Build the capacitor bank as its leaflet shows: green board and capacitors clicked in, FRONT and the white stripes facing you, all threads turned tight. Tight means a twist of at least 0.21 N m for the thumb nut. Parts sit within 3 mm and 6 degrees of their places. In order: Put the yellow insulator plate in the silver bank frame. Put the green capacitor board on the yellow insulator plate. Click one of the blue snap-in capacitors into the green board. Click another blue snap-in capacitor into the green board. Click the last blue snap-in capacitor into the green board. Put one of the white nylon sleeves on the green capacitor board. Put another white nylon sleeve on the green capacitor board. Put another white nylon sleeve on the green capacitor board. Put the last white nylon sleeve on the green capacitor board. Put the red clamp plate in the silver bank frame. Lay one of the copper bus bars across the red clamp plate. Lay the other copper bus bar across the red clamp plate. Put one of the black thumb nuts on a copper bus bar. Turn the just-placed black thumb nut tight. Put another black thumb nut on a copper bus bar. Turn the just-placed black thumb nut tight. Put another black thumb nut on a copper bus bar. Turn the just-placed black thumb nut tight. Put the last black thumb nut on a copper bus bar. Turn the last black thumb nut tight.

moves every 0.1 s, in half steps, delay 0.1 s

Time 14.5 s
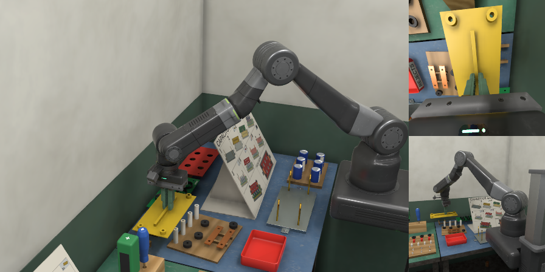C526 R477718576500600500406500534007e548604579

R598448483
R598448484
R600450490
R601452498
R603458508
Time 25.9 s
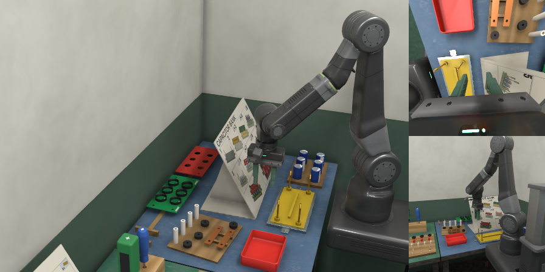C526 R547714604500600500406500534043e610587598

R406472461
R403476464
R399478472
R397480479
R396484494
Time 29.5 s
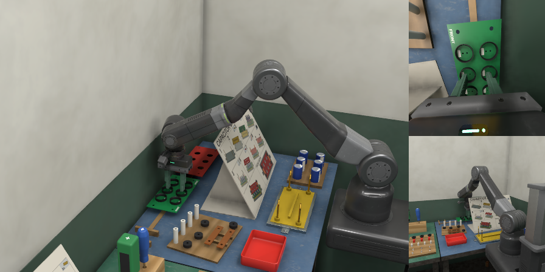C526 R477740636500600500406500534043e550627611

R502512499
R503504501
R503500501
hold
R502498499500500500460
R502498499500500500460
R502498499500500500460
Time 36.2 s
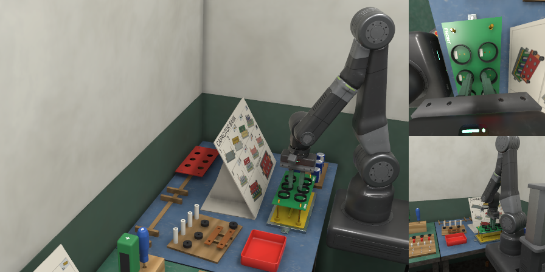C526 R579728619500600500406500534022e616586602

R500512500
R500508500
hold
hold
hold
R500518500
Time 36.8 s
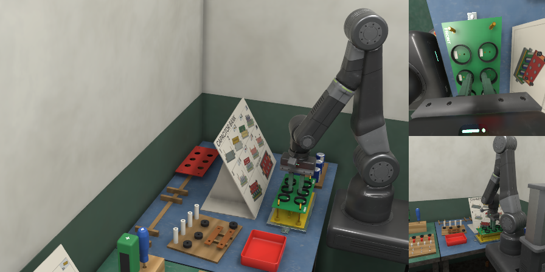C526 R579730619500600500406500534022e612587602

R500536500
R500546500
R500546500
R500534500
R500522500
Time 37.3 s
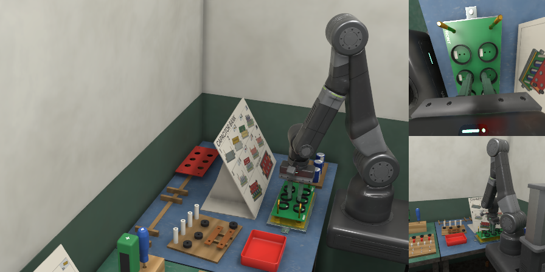C526 R579739619500600500406500534022e597591602

R503514501
R503518501
R503522501
R503528501
R501532502
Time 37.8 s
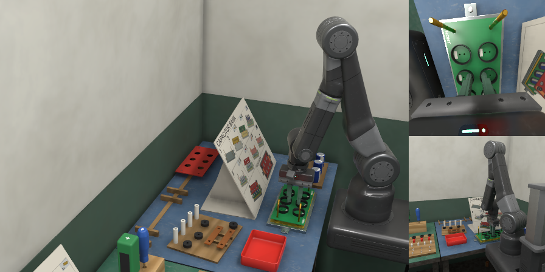C526 R578741619500600500406500534022e592593603

R501534502
R498500501
hold
hold
hold
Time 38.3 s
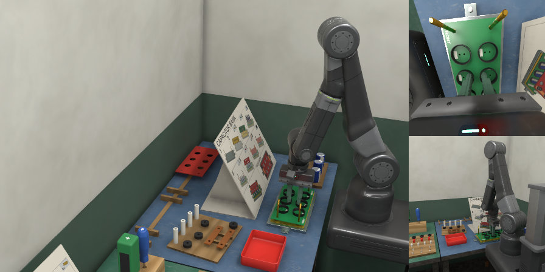C526 R578741619500600500406499534022e593593602

hold
hold
R498498501
hold
hold
R498498501500500500514
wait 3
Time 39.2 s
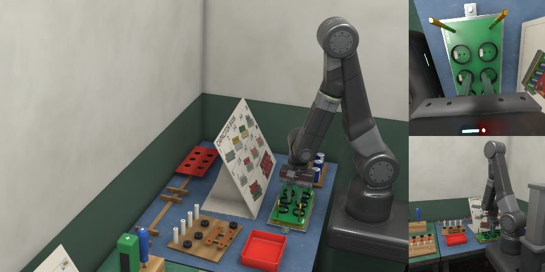C526 R578741619500600500406500534022e593593602

hold
hold
hold
hold
R503476501500506500500
R502452506500516500514
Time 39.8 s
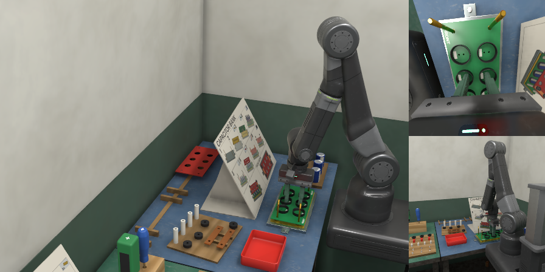C526 R578741619500600500406500534036e593593603

R507430521500532500500
R511420543500548500500
R518426568500558500500
R520444586500560500500
R522466598499560498500
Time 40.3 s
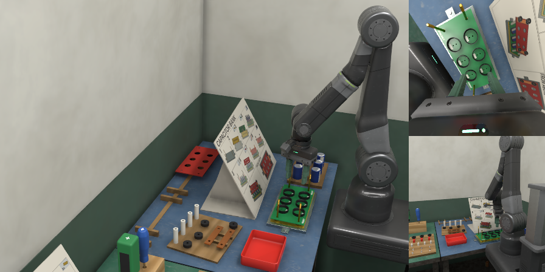C526 R581723630499600500426499567050e620585605

R525482606499560498500
R523498608501562497500
R525510608502562499500
R524522604502558499500
R522532594502554499500
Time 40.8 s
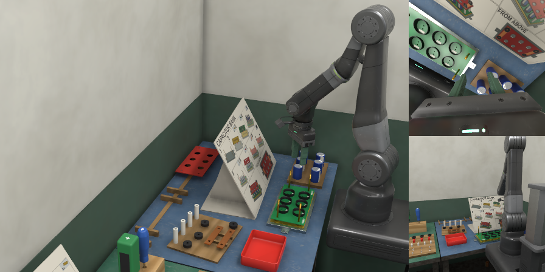C526 R587720657499600499473500596050e620586613

R514538565502540499500
R508538535502526499500
R503524514
R501510504
R502500499500500500500
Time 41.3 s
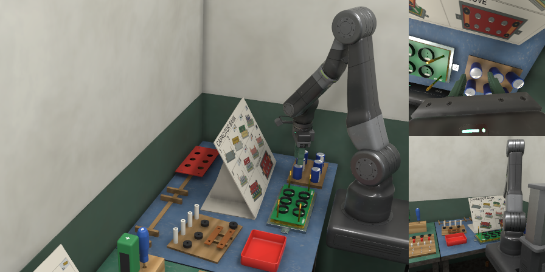C526 R590728670500600500499500600050e611590626

hold
hold
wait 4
R499518496
R501534496500502500500
R501542496
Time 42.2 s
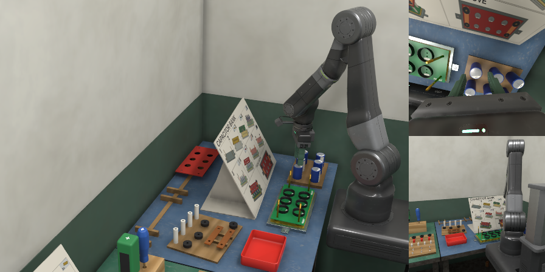C526 R590729670500600500499500600050e610590628

R501538497
R499528498
R500514500
R500504500
hold
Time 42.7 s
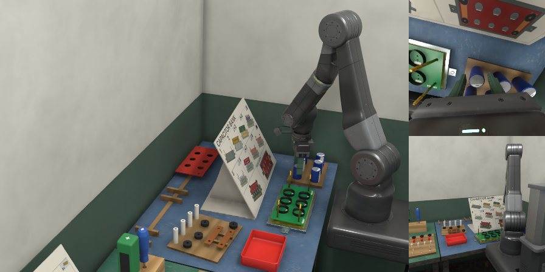C526 R590738669500600500500500600050e603594634

hold
R501500497500500500460
R501500497500500500460
R502500499500500500460
R500500500
R500500500502500499461
hold
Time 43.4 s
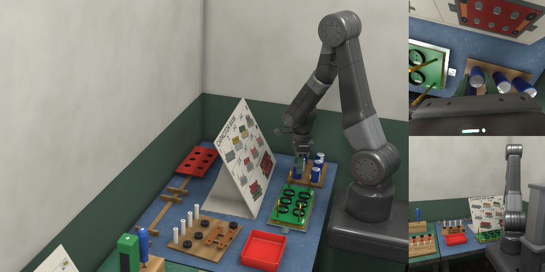C526 R590738669500600499500501600034e603594634

R499500498500500500500
hold
hold
hold
hold
R501482497
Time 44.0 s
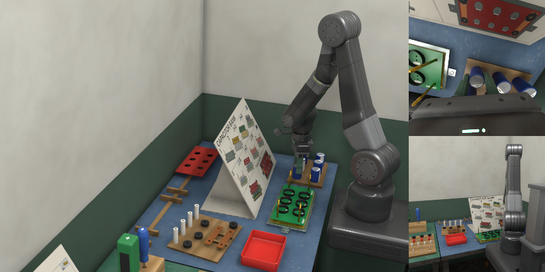C526 R590738669500600500500500600034e603594634

R501460497
R501432497
R500414494500502500500
R497408473500508500500
R493416445500514500500
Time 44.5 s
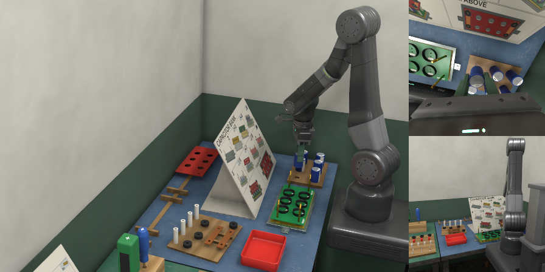C526 R590723668500600500501500600034e613589624

R488440417500514500500
R486466399500514500500
R483490391498514501500
R484506387498516501500
R484516387498516501500
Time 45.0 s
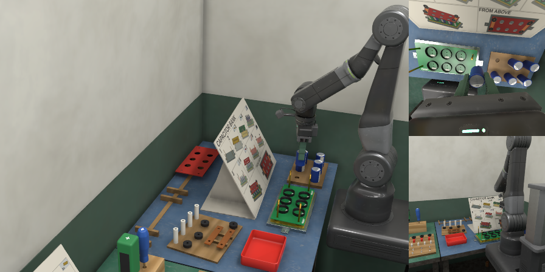C526 R586712644500600501514499599034e631584604

R484524389498514501500
R483530391498514501500
R484536393498514501500
R484544400498514501500
R485550410496514501500
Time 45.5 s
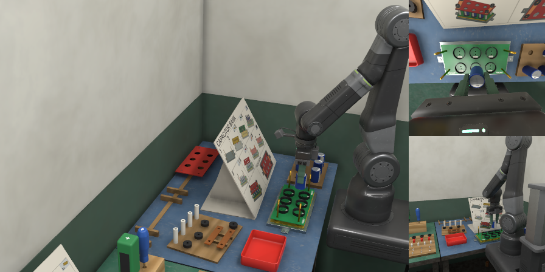C526 R582719616500600501527499596034e634584602

R490548436496510501500
R496542463497506499500
R498526484
R498510494500502500500
hold
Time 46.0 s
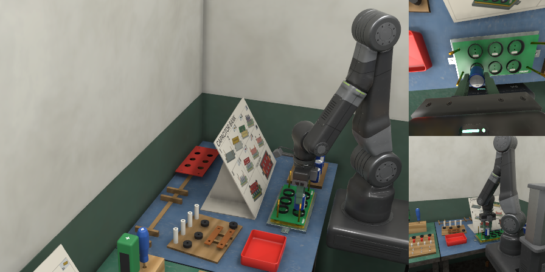C526 R580729604500600500534500594034e617586597

hold
R503506501
R503514501
R501518502
R501518502
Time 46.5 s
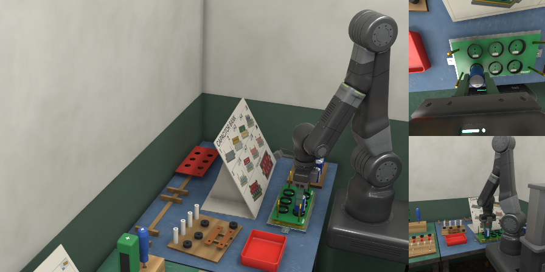C526 R580731604500600500534500594034e615586596

R501518502
R500516500
R501520502
R501524502
R501528502
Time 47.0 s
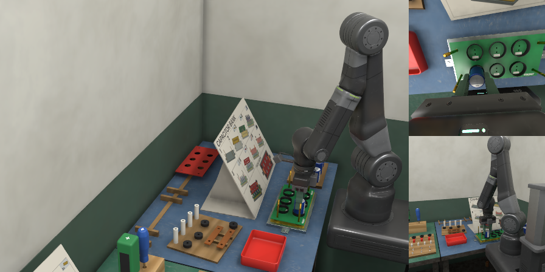C526 R580734604500600500534500594034e608588595

R501530502
hold
hold
R501518502
R501510502
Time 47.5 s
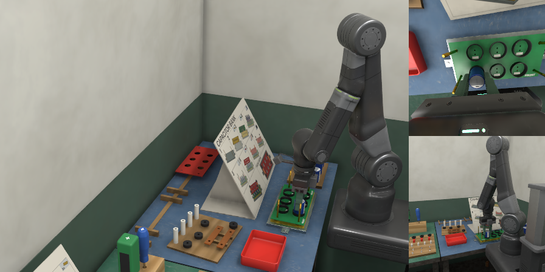C526 R580735604499600500534500594034e606588594

R501504502
R501500502
hold
R501498502
hold
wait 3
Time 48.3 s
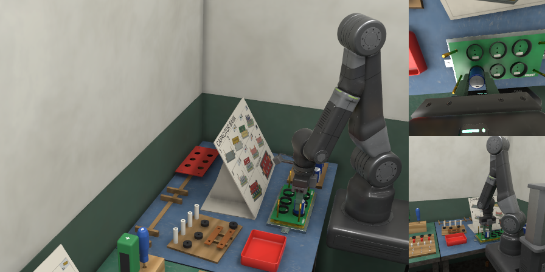C526 R580735604500600500534500594034e607588594

hold
R501498502500500500510
R501498502500500500509
hold
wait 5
R502478499
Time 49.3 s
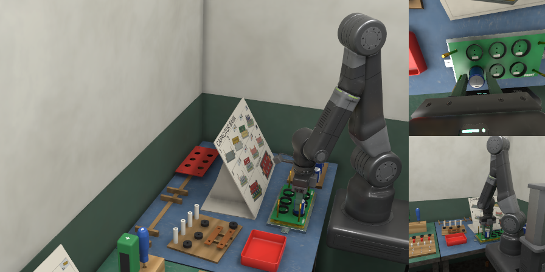C526 R580735604500600500534500594043e607588594

R503454503500500500508
R511436524500502500500
R521434548500504500500
R532448573500508500500
R538466590500508500500
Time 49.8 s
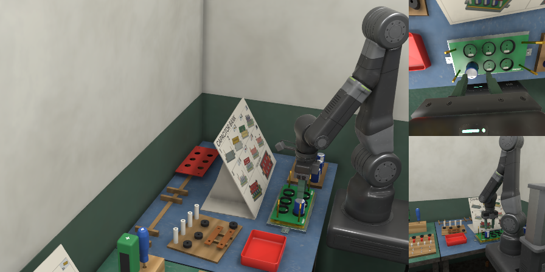C526 R582723609500600500535500594043e628584601

R539484599502508499500
R541494600502508499500
R542500602501508497500
R542504602501508497500
R542512602502508499500
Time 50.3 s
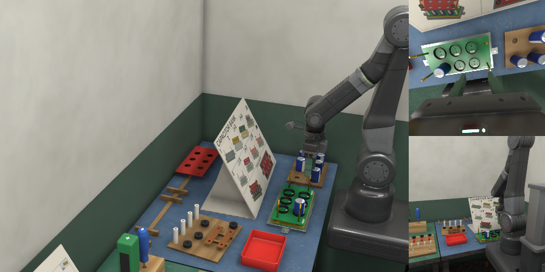C526 R593718634499600499542501591051e636584602

R541518600502506499500
R540524596502506499500
R538530589504506499500
R526536563504506499500
R514536535
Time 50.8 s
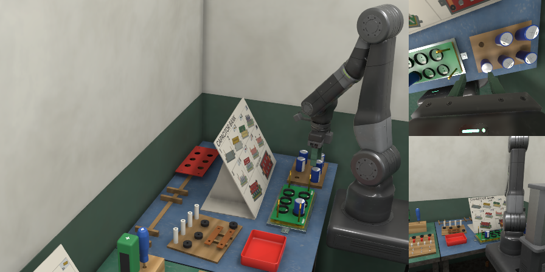C526 R604723659499600499548501588051e624585615

R505522515
hold
hold
hold
hold
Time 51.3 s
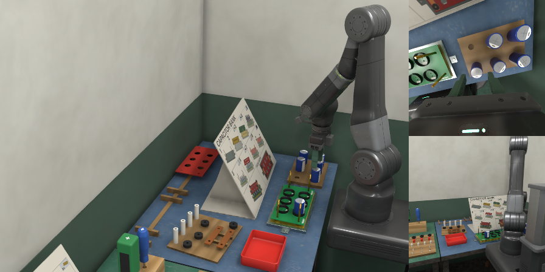C526 R606727664500600500549500587051e619587622

hold
hold
R502518499
R500536500
R500544500
R499540498
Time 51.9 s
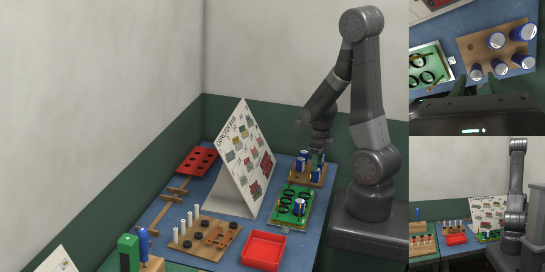C526 R606732664500600500549500587051e616589626

R501526497
R499514498
R499504498500502500500
R499502498
R500500500500500500500
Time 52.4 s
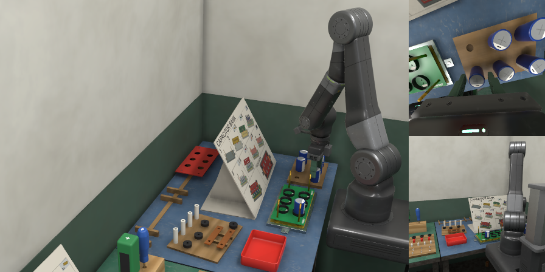C526 R606738664500600500550500587051e610592633

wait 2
R501500497500500500460
R501500497500500500460
R500498500500500500460
R500498500
R500500500500500500460
R499500498500500500490
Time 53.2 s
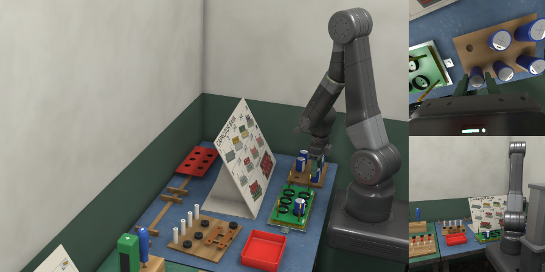C526 R606738664500600500550500587034e610592633

R499500498500500500490
R501500497500500500490
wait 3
R500500500
hold
hold
R500484500
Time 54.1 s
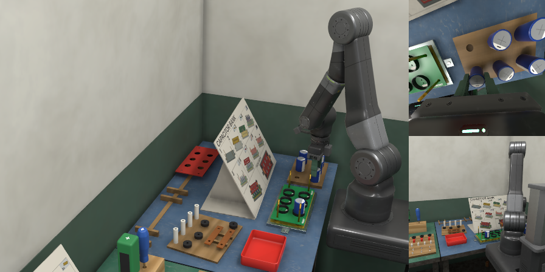C526 R606738664500600500550500587034e610592633

R499466498
R498442494
R494422489500498500500
R484414472500496500500
R469418454500494500500
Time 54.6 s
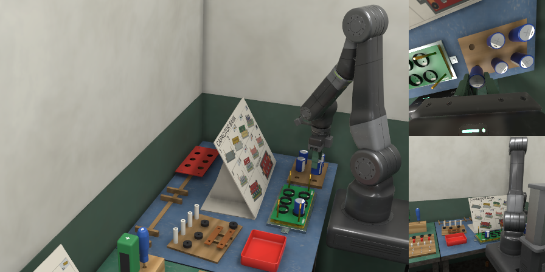C526 R605726663500600500549500587034e620587620

R457434437500492500500
R451448426498494501500
R446464419498494501500
R440476415498494501500
R440488413498494501500
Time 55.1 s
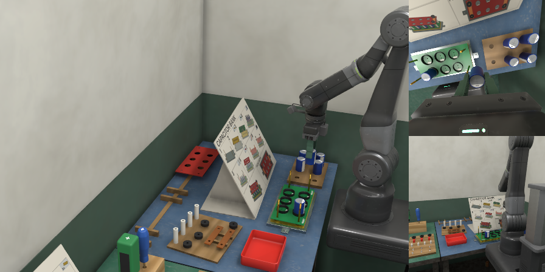C526 R594710646500600501544499590034e638584601

R440496413498494501500
R440508413498494501500
R440518413498492501500
R441532417498492501500
R445546422498494501500
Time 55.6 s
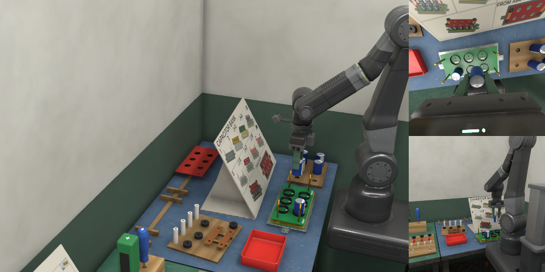C526 R578710624501600501539499592034e638584602

R454564436498496501500
R466574452498494501500
R480566473
R491550486
R499526496
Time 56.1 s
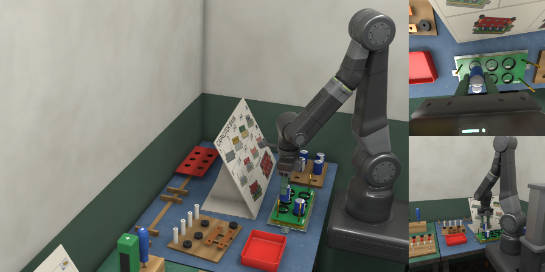C526 R568725609501600500534500594034e613586599

hold
hold
R500500500
R500502500
R500508500500498500500
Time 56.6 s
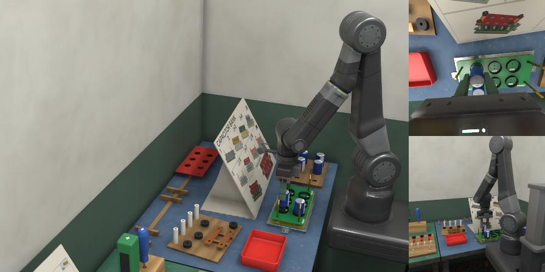C526 R567728609500600500534500594034e608588598

R500514500
R500518500
R503518501
R501516502
R500516500
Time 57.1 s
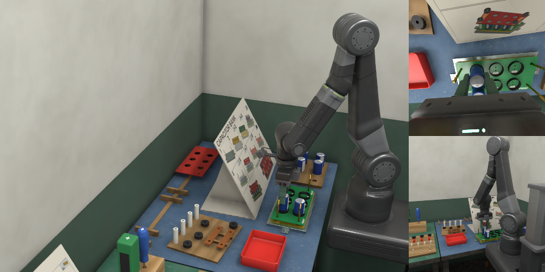C526 R567732608500600500533500594034e603589597

R500520500
R502526499
R502530499
R503530501
hold
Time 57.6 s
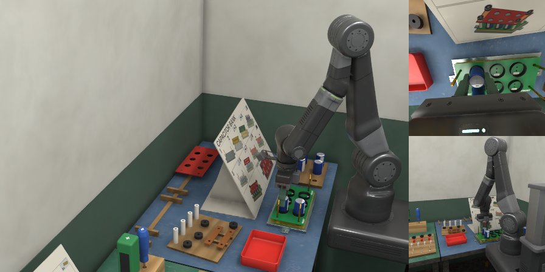C526 R567734608500600500533500594034e600590597

hold
R503520501
R503512501
R503506501
R502502499
